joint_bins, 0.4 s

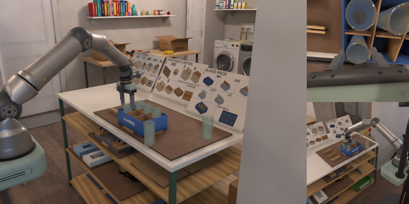R joints -7 52 18 71 -18 57 18, 661 198 125, 4 0 -100, 18 -98 0, 64. Torso joints 586. Base. Camera -97 -1024 614, 58 75 -32, 79 -61 -1

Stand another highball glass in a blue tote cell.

140 115 122 131 127 120 126 153 128 128 128 128
